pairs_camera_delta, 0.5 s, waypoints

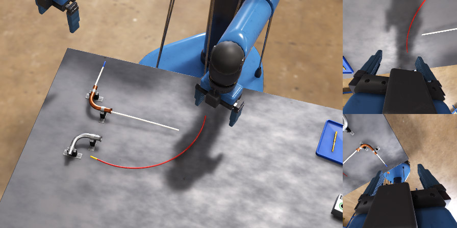R -292 -252 1482, -4 52 85, -82 -51 27, 94. L 117 -11 1474, -4 52 85, -82 -51 27, 94. Base. Camera 1368, 4 -52 -85

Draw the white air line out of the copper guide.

R: position x=+1 y=-2 z=+0 rotation rx=-0.1 ry=+0.0 rz=+0.0 | L: position x=+1 y=-1 z=+0 rotation rx=-0.1 ry=+0.0 rz=+0.0 | base forward=+30 left=-8 turn_left=+0.0
